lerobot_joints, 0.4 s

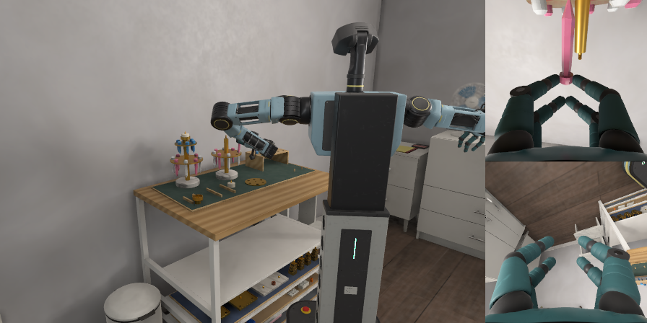R joints -44 78 54 74 -82 81 37, 401 -626 215, 37 18 -91, -45 90 0, 34, tips 18 -25 131, 19 25 131, -19 25 131, -19 -25 131. L joints 60 86 -108 130 -42 -102 28, 424 462 253, 73 66 18, -67 74 6, 15, tips 18 15 131, 19 -16 131, -19 -8 129, -19 7 129. Torso joints 737. Base. Camera -1276 296 606, 96 9 -28, 9 -100 0
{"right_j1.pos": -43.8, "right_j2.pos": 77.7, "right_j3.pos": 54.0, "right_j4.pos": 74.2, "right_j5.pos": -82.0, "right_j6.pos": 81.4, "right_j7.pos": 37.4, "right_grip.pos": 30, "right_thumb_x.pos": 18.5, "right_thumb_y.pos": -24.9, "right_thumb_z.pos": 130.7, "right_index_x.pos": 18.6, "right_index_y.pos": 25.1, "right_index_z.pos": 131.4, "right_middle_x.pos": -18.6, "right_middle_y.pos": 24.8, "right_middle_z.pos": 131.0, "right_ring_x.pos": -18.6, "right_ring_y.pos": -24.6, "right_ring_z.pos": 130.8, "left_j1.pos": 60.0, "left_j2.pos": 86.2, "left_j3.pos": -108.4, "left_j4.pos": 130.1, "left_j5.pos": -41.9, "left_j6.pos": -102.1, "left_j7.pos": 28.5, "left_grip.pos": 13, "left_thumb_x.pos": 18.5, "left_thumb_y.pos": 15.4, "left_thumb_z.pos": 130.9, "left_index_x.pos": 18.6, "left_index_y.pos": -15.8, "left_index_z.pos": 131.1, "left_middle_x.pos": -18.6, "left_middle_y.pos": -8.2, "left_middle_z.pos": 128.6, "left_ring_x.pos": -18.6, "left_ring_y.pos": 6.6, "left_ring_z.pos": 128.8, "t1.pos": 736.6, "forward.pos": 0.0, "left.pos": 0.0, "turn_left.pos": 0.0}

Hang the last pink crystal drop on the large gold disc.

{"right_j1.pos": -43.8, "right_j2.pos": 77.6, "right_j3.pos": 54.1, "right_j4.pos": 74.2, "right_j5.pos": -82.1, "right_j6.pos": 81.4, "right_j7.pos": 37.3, "right_grip.pos": 30, "right_thumb_x.pos": 18.5, "right_thumb_y.pos": -25.0, "right_thumb_z.pos": 130.7, "right_index_x.pos": 18.6, "right_index_y.pos": 24.7, "right_index_z.pos": 131.2, "right_middle_x.pos": -18.6, "right_middle_y.pos": 25.0, "right_middle_z.pos": 130.8, "right_ring_x.pos": -18.6, "right_ring_y.pos": -24.9, "right_ring_z.pos": 130.6, "left_j1.pos": 61.2, "left_j2.pos": 85.3, "left_j3.pos": -106.3, "left_j4.pos": 128.2, "left_j5.pos": -37.6, "left_j6.pos": -102.8, "left_j7.pos": 31.5, "left_grip.pos": 0, "left_thumb_x.pos": 18.5, "left_thumb_y.pos": 12.5, "left_thumb_z.pos": 130.2, "left_index_x.pos": 18.6, "left_index_y.pos": -9.8, "left_index_z.pos": 129.1, "left_middle_x.pos": -18.6, "left_middle_y.pos": -10.2, "left_middle_z.pos": 129.6, "left_ring_x.pos": -18.6, "left_ring_y.pos": 8.8, "left_ring_z.pos": 129.5, "t1.pos": 736.6, "forward.pos": 0.0, "left.pos": 0.0, "turn_left.pos": 0.0}
